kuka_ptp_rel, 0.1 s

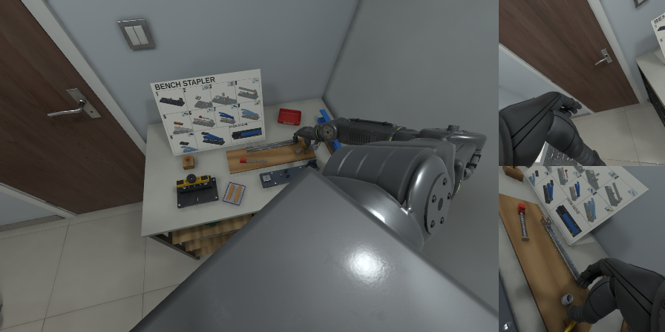R joints -41 63 11 85 76 -20 -10, 328 -557 57, 0 0 -100, 99 -12 0, 36, tips 13 15 105, 20 63 106, 6 64 106, -8 33 56, -18 32 50. L joints 134 82 -117 122 -100 73 -139, 462 339 448, 0 0 -100, -100 0 0, 81, tips 13 10 103, 18 -89 104, 3 -90 105, -11 -90 102, -24 -88 86. Torso joints 915. Base. Camera 102 -47 720, 38 -36 -85, -68 -73 0

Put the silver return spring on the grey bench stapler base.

R: PTP_REL {A1 0.91, A2 -0.26, A3 -0.90, A4 -0.59, A5 0.17, A6 0.18, A7 -0.53}
R: GRIP(31.3)
R: SET_thumb({thumb_x 0.1, thumb_y 3.4, thumb_z 0.0})
R: SET_index({index_x 0.0, index_y -2.9, index_z 0.0})
R: SET_middle({middle_x -1.0, middle_y -3.6, middle_z 0.0})
